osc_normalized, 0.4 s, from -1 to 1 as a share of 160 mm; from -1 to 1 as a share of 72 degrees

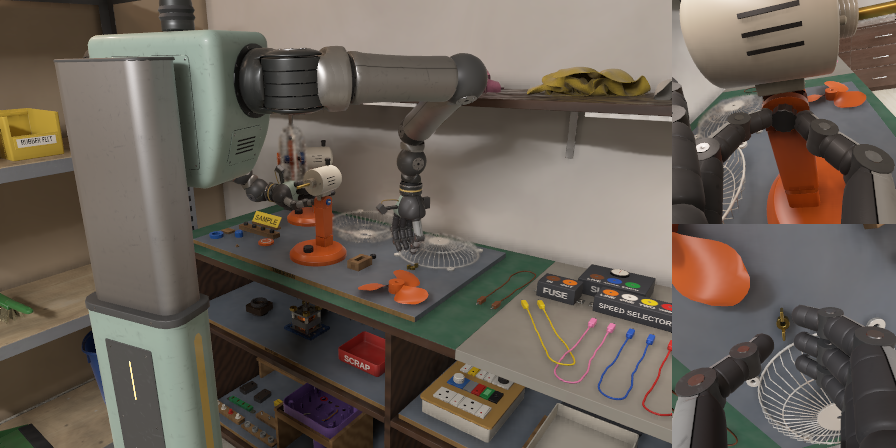R 515 -317 865, 0 0 -100, 66 75 0, 16, tips 0 -17 145, 23 15 146, 0 16 147, -23 16 146. L 551 -8 957, -18 -98 2, -95 17 -26, 14, tips 0 17 144, 23 -85 143, 0 -15 146, -23 -85 143. Base. Camera -755 -717 1369, 85 42 -31, 43 -90 -2

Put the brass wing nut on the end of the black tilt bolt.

[-0.005, -0.001, -0.153, 0.000, 0.000, 0.000, 0.75, 0.000, 0.000, 0.000, 0.000, 0.000, 0.000, 0.000, 0.000, 0.000, 0.000, 0.000, 0.000, 0.000, 0.000, 0.000, 0.000, 0.000, 0.000, 1.00, 0.000, 0.000, 0.000, 0.000, 0.000, 0.000, 0.000, 0.000, 0.000, 0.000, 0.000, 0.000, 0.000, 0.000, 0.000]
